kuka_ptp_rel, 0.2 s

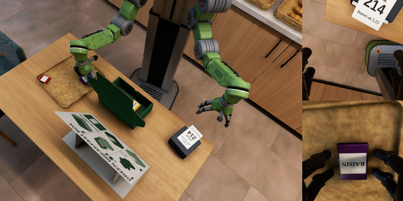R joints 14 -15 41 81 129 136 47, 431 -288 22, -1 0 -100, 38 92 -1, 67, tips 18 -41 147, 18 41 147, -18 41 146, -18 -41 147. L joints 35 -21 85 52 111 158 166, 405 426 172, 0 0 -100, 0 -100 0, 126, tips 18 74 147, 18 -74 147, -18 -74 147, -18 74 147. Torso joints 733. Base. Camera 966 220 1084, -47 -10 -88, -41 90 12

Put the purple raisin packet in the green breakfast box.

R: PTP_REL {A1 -0.12, A2 0.33, A3 -0.43, A4 -0.18, A5 0.33, A6 -0.48, A7 0.45}
R: GRIP(67.3)
L: PTP_REL {A1 -0.04, A2 0.09, A3 -0.05, A4 -0.06, A5 -0.01, A6 -0.01, A7 0.04}
